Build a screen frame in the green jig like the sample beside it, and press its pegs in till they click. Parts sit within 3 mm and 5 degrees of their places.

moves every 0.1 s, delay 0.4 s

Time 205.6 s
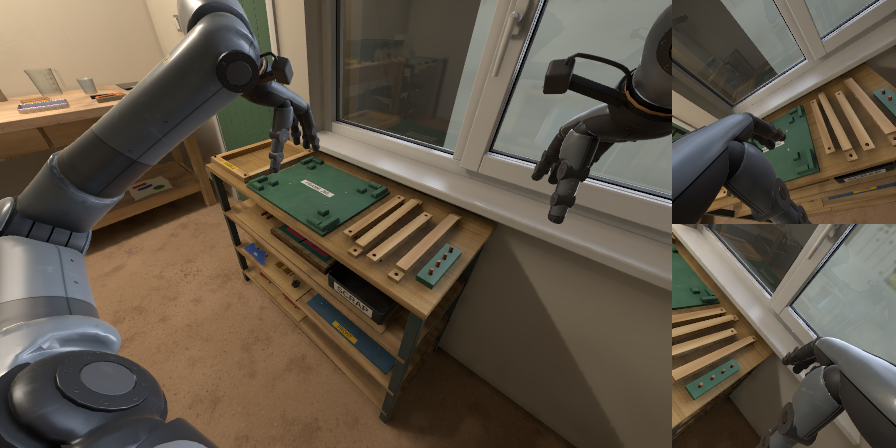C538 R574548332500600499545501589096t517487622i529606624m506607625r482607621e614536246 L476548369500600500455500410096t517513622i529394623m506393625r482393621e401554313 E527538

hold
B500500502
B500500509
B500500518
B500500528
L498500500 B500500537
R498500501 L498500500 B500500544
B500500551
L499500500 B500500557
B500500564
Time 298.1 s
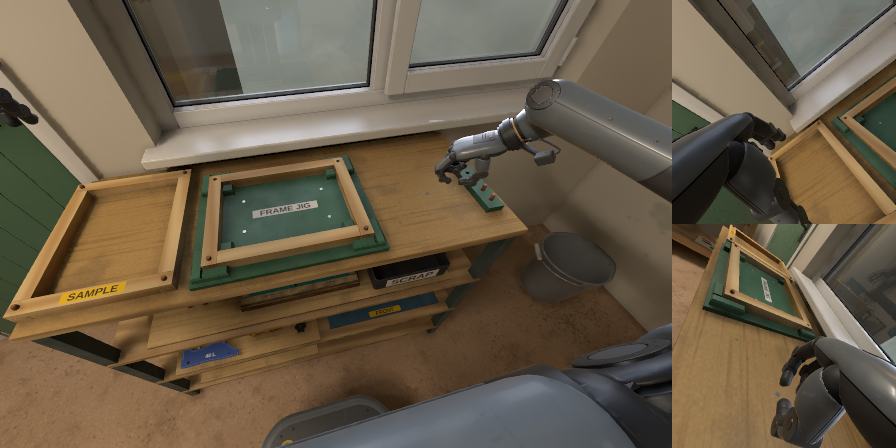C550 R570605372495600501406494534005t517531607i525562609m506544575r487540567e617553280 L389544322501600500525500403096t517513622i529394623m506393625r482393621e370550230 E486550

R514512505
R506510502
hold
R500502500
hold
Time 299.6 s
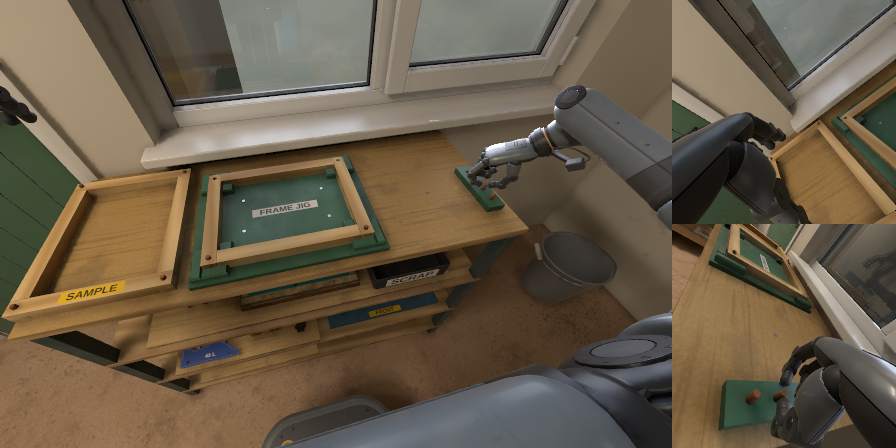C550 R593615379495600501406495535005t517531607i525562609m506544575r487540567e613561286 L389544322501600500526500403096t517513622i529394623m506393625r482393621e370550231 E486550

R501498500t500503500i499495500
Rt500503500i500498500
Rt501501499i500499499
Rt501503498i500497498m500500498r500500498
Rt501505497i499495497m500500497r500500497
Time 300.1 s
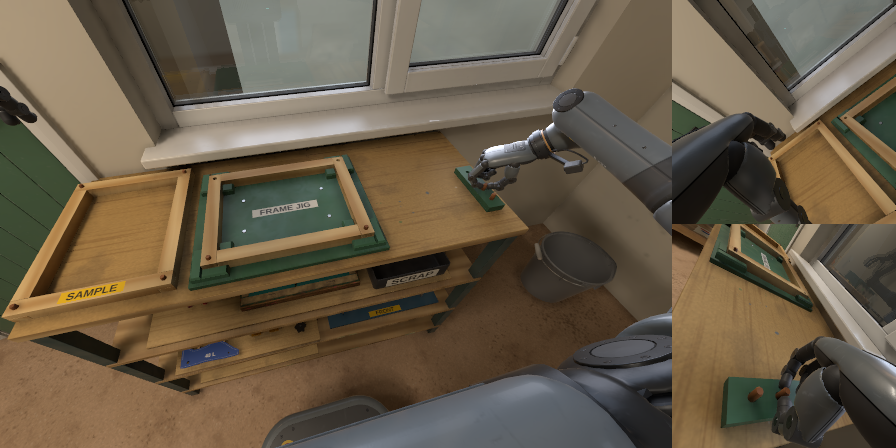C550 R593616379495600501406495535000t517534608i525557609m506544575r487540567e613561286 L389544322501600500525500403096t517513622i529394623m506393625r482393621e370550231 E486550

R500499500m500500497
R500495500t501506497i500494497m500500497r500500497
R500488499t501506498m500500497r500500497
R499479499m500500497r500500497
R497474500m500500497r500500497
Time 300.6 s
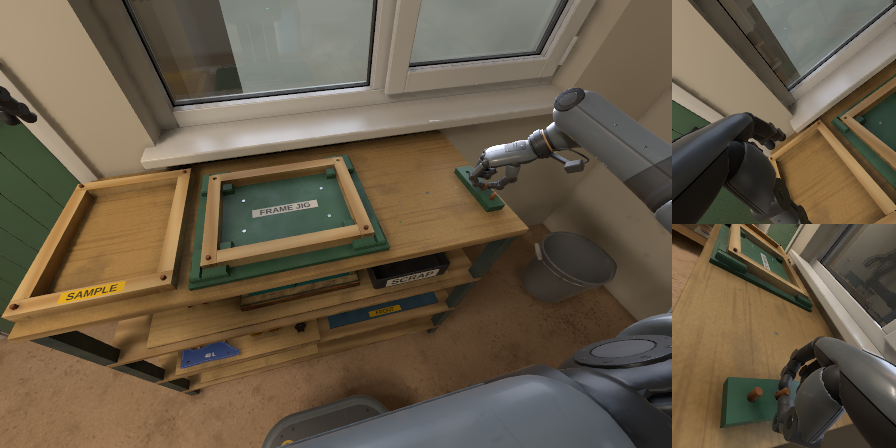C550 R593616379495600501406495535000t517535607i525556608m506544572r487541565e613561286 L389544322501600500525500403096t517513622i529394623m506393625r482393621e370550231 E486550

R484475504
R469479508m500500497r500501497
R458488511
R452496512m500500497r500501498e491505515
R450500512e489507517
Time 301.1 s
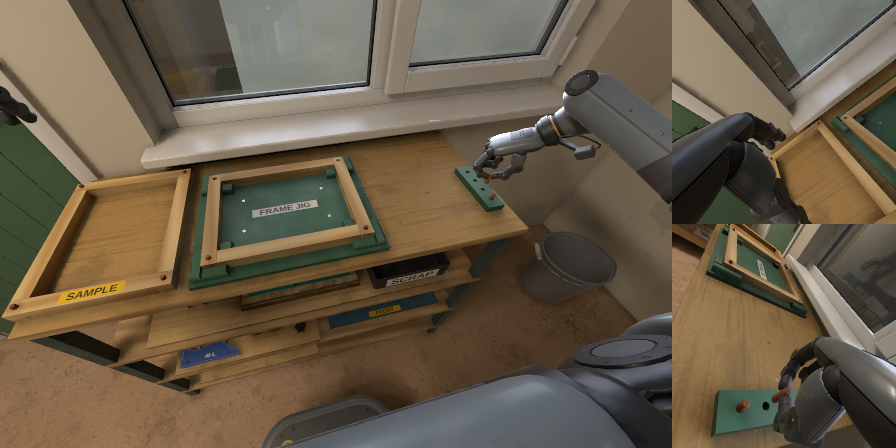C550 R592607380495600501406495535000t516535607i525555609m506544568r487541560e614558286 L389544322501600500525500403096t517513622i529394623m506393625r482393621e370550231 E486550

R450500513e487507519
R451501513m500501499r500501499
R450500513
R450500512
R451499512
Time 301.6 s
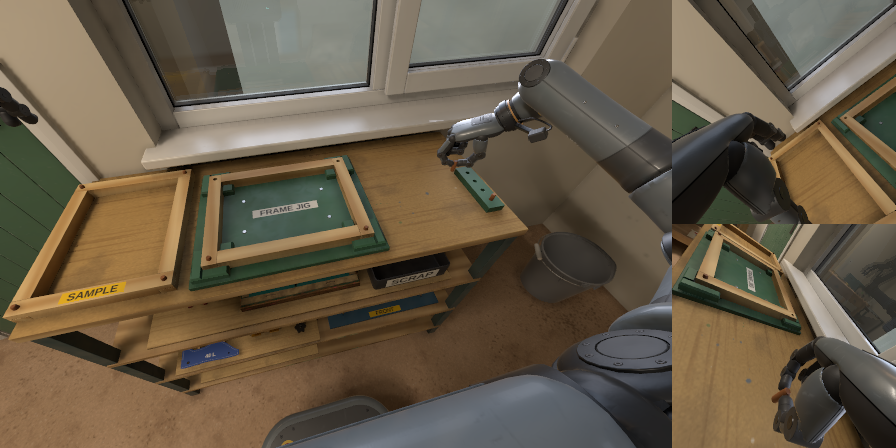C550 R568603386496600501406496535000t516535607i525555609m506544564r487542557e610560292 L389544322501600500526500403096t517513622i529394623m506393625r482393621e370550230 E486550

R451499513
R451500513
R451500513
R451500513
R450500512e469500520
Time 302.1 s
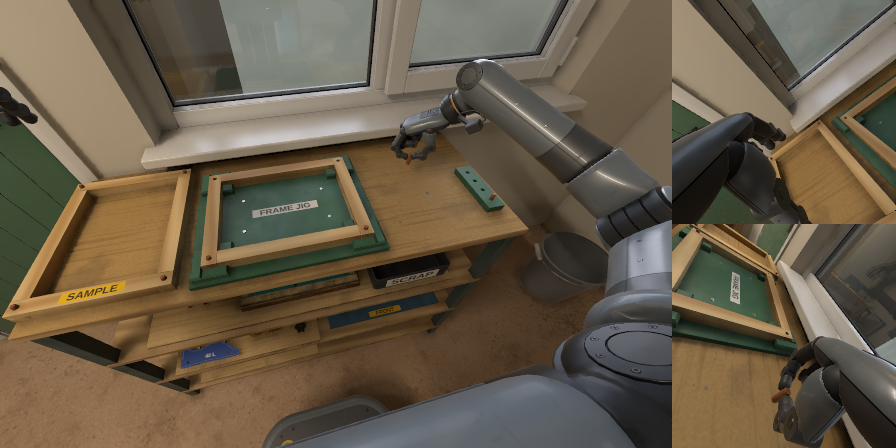C550 R541603392496600501406496535000t516535607i525555609m506545563r486543556e600564303 L389544322501600500526500403096t517513622i529394623m506393625r482393621e370550231 E486550

R451500512e468498519
R457499511
R464501509
R475505507
R484509504
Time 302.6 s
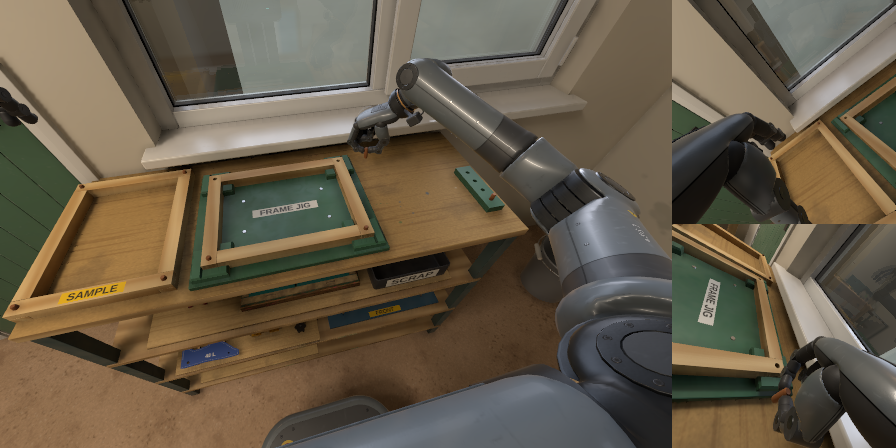C550 R513603399496600501406496534000t516535607i525555609m506545563r486543556e584567315 L389544322500600500526500403096t517513622i529394623m506393625r482393621e370550230 E486550

R493509502
R498508501
R500506500
hold
R500501500
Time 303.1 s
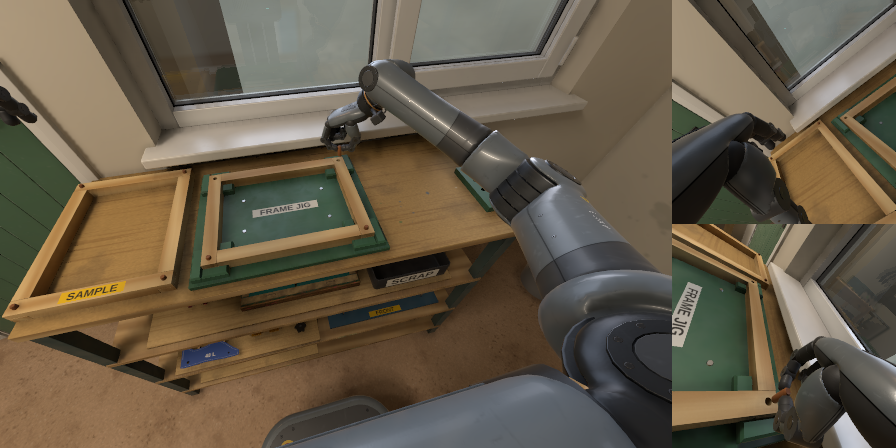C550 R498605403496600501406496534000t516535607i525555609m506545563r486543556e570567321 L389544322501600500526500403096t517513622i529394623m506393625r482393621e370550231 E486550

hold
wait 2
R500501499501500501500
R500503499502500501500
R500504499502500501500
R500504500
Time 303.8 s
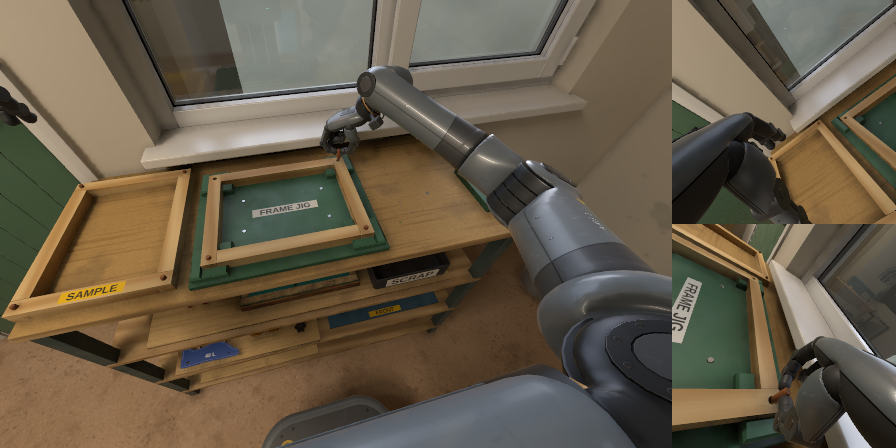C550 R498607403496600501406495534000t516535607i525555609m506545563r486543556e570568321 L389544322501600500526500403096t517513622i529394623m506393625r482393621e370550231 E486550

R500503500
R500502500
R500502500
hold
hold
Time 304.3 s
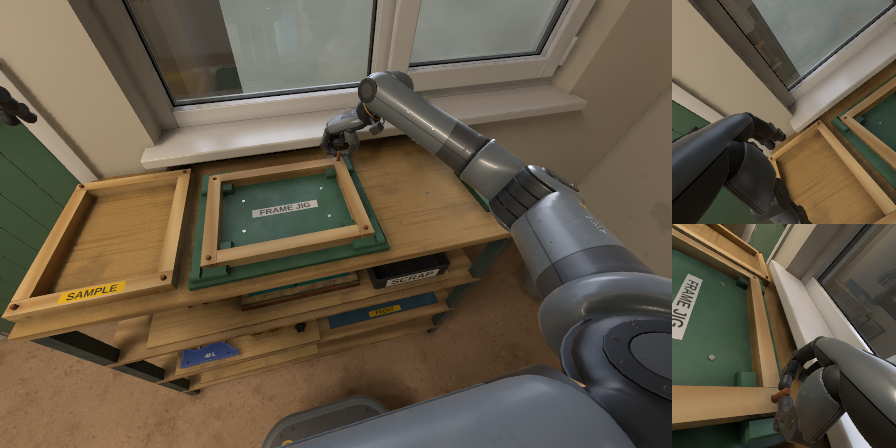C550 R498609403494600504406493534000t516535607i525555609m506545563r486543556e571569320 L389544322501600500525500403096t517513622i529394623m506393625r482393621e370550231 E486550

hold
R500501499501500501500
R499502499502500501500
R500503500502500501500
R500503500t502504499i500495498
R500503500t501501499i500498499
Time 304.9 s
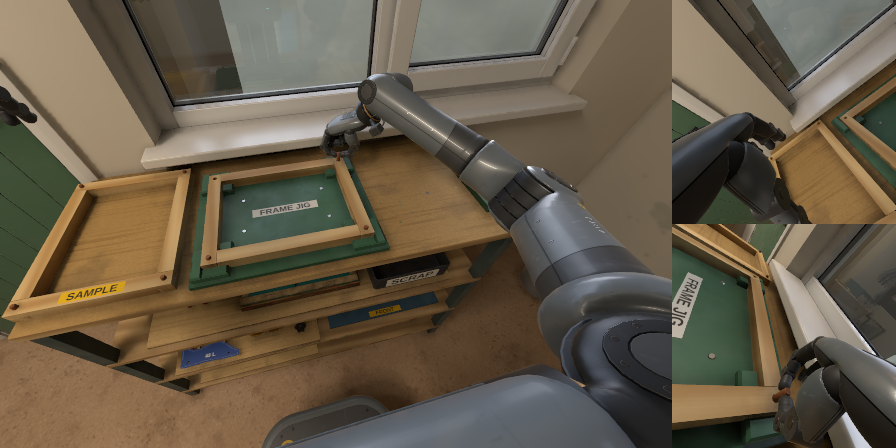C550 R498610403494600504406493534000t516535607i525555609m506545563r486543556e571569320 L389544322501600500525500403096t517513622i529394623m506393625r482393621e370550231 E486550

R500502500t500499500i500501500
Rt500499500i500502500
Rt500498500i500502500
Rt500498500i500502500
Rt500496500i500503500
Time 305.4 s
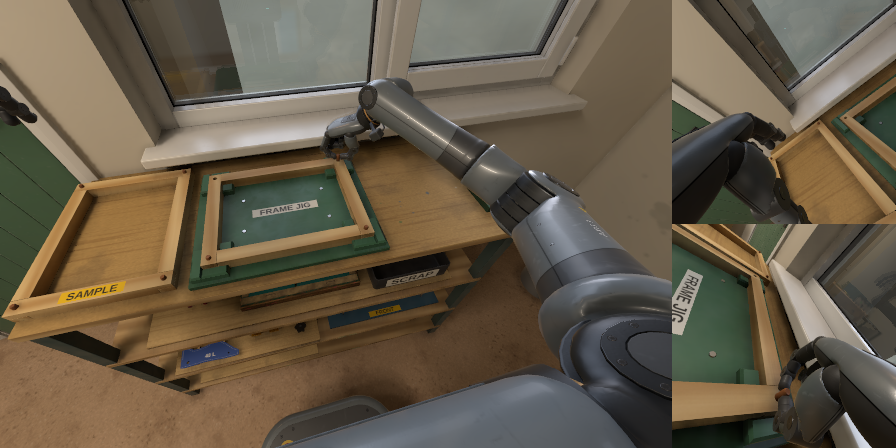C550 R498611403493600506406491534000t517534607i525555609m506545563r486543556e572571319 L389544322501600500525500403096t517513622i529394623m506393625r482393621e370550231 E486550

Rt500498500i500504500m500499503r500499503
Rm500499507r500499505
Rm500498507r500499505
Rt501500500i500501500m500500507r500499506
R500497500m500500505r500499505
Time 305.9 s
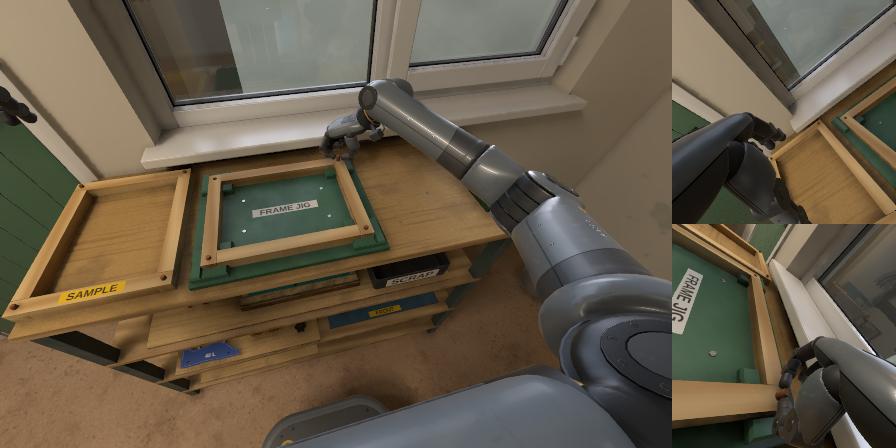C550 R498611403493600506406491534005t516531607i525559609m506545563r486543556e572571319 L389544322501600500525500403096t517513622i529394623m506393625r482393621e370550231 E486550

R500488499r500499504
R498482500499500499500m500500502
R494487502496500498500
R491495503495500498500
R492502503
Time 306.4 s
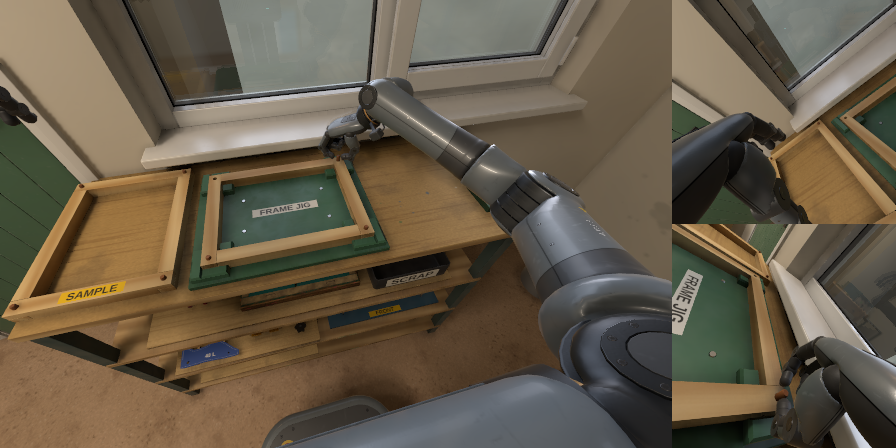C550 R498610403493600506406491534006t517530607i525562609m506544574r487541565e572571319 L389544322501600500526500403096t517513622i529394623m506393625r482393621e370550231 E486550

R496505502
R498507501
R500508500
R500508500
R501509500
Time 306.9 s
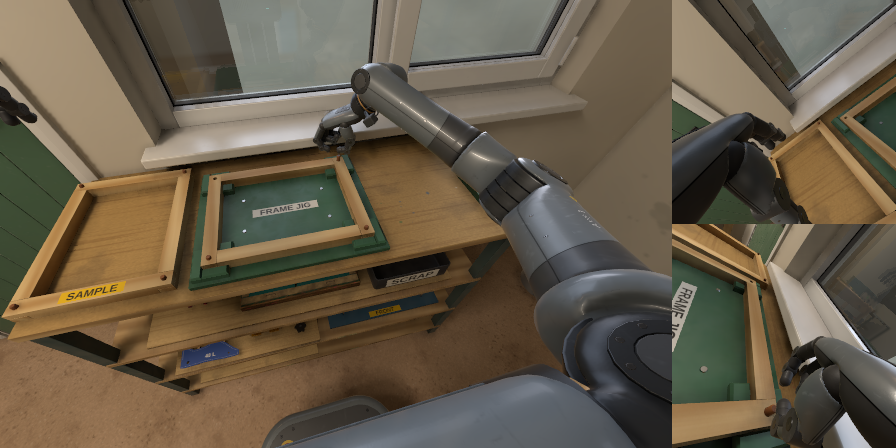C550 R495607404495600501406495534006t517530607i525562609m506544575r487540566e567567322 L389544322501600500526500403096t517513622i529394623m506393625r482393621e370550230 E486550

R501512499
R502513499t500499502
R502514500
R502517500t499497503
R502519500t499496504
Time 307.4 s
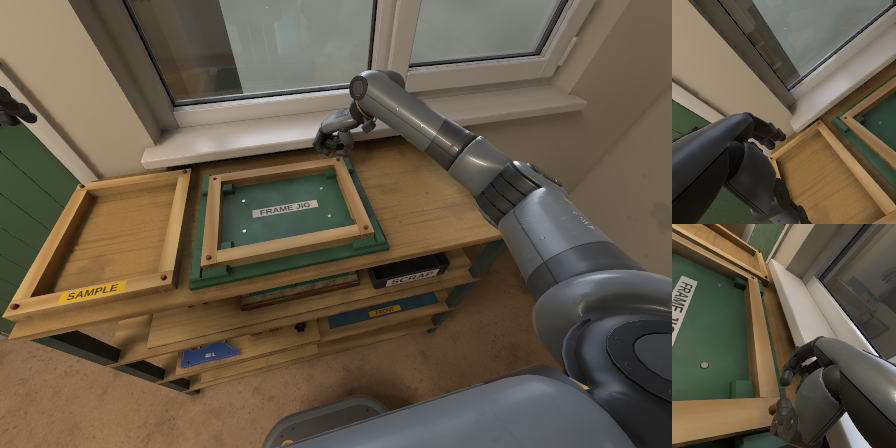C550 R495610404495600502406495534004t518532606i525562609m506544575r487540566e566569322 L389544322501600500526500403096t517513622i529394623m506393625r482393621e370550231 E486550

R502517500t499495505
R502517500
Rt499493506
Rt499492507
Rt498491507
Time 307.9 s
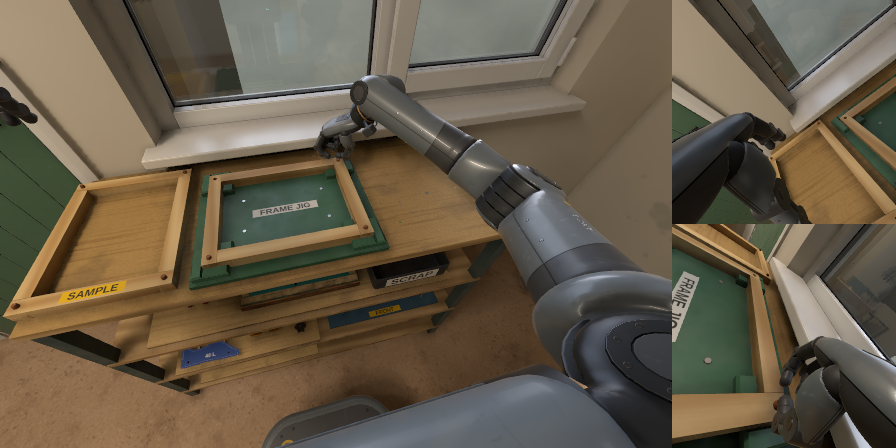C550 R495612405495600502406495534002t518534604i525562609m506544575r487540566e566570322 L389544323501600500525500403096t517513622i529394623m506393625r482393621e370550231 E486550

R500513501t498491508
R499504501t498490508
R502494500t499490508e505494500
R512485496t499491506
R526481491t499494503
R540487486t501503497
R549496483t501507495
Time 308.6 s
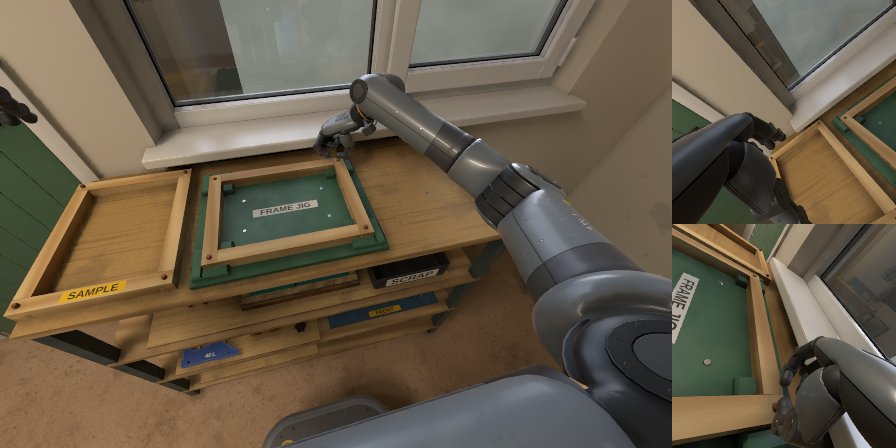C550 R495611404495600502406495534005t517531608i525562609m506544575r487540566e566569322 L389544323501600500525500403096t517513622i529394623m506393625r482393621e370550231 E486550

R552501482
R552501483
R552500482
R552500482t500501499e534491475
R552500482
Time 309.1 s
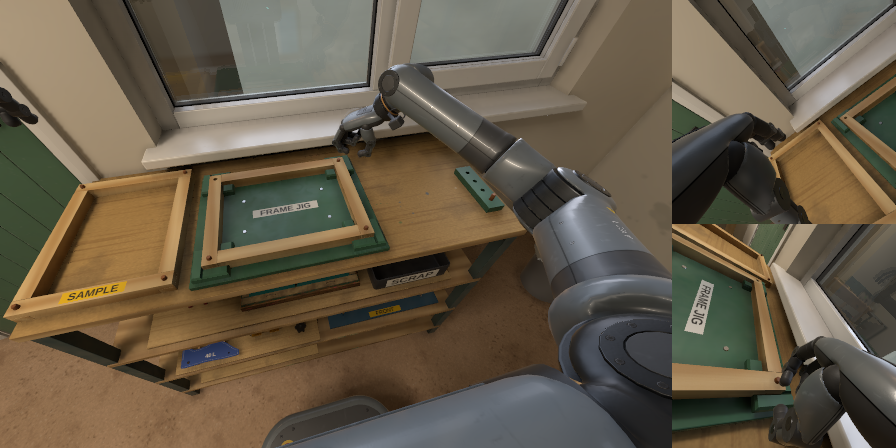C550 R511605399495600502406495535009t517527610i525562609m506544575r487540566e581568316 L389544322501600500525500403096t517513622i529394623m506393625r482393621e370550231 E486550

R552500482
R552500482
R552500483
R552500483
R552501483
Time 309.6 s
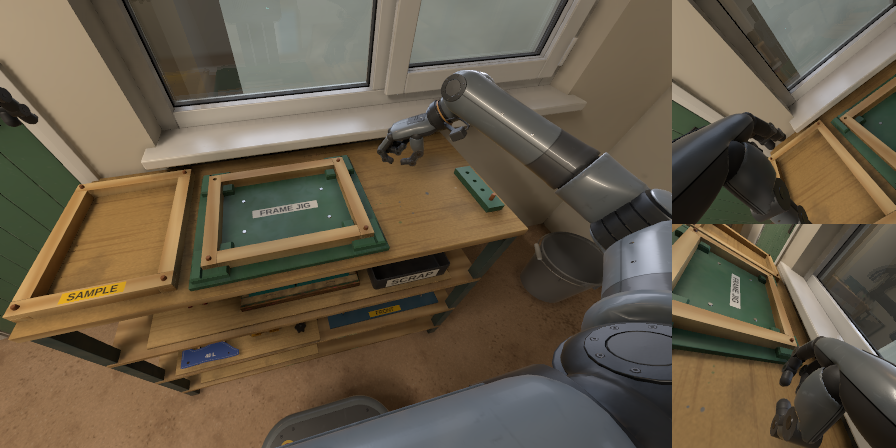C550 R539605389495600502406495535005t517531608i525562609m506544575r487540566e601565302 L389544322501600500525500403096t517513622i529394623m506393625r482393621e370550230 E486550

R551501482499499499500e514483479
R551501483
R549501484
R543504485
R534508488
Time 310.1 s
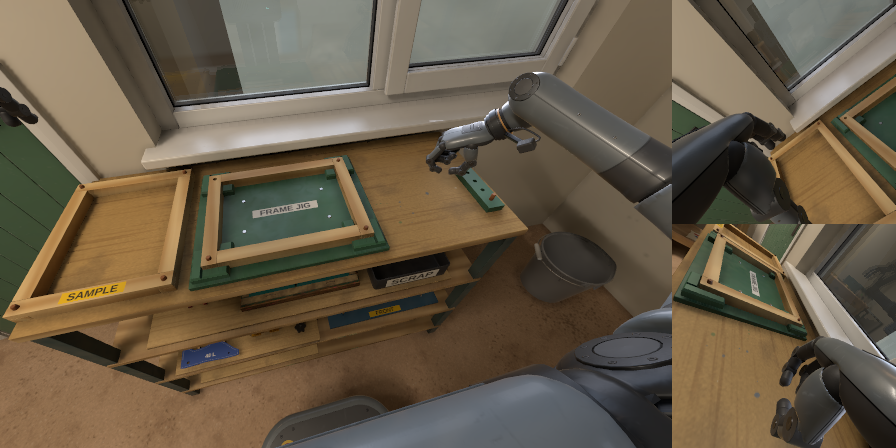C550 R567605380495600502406494535005t517531607i525562609m506544575r487540566e613559288 L389544322501600500525500403096t517513622i529394623m506393625r482393621e370550230 E486550

R524511492
R513510496
R504508499
R501505500
hold
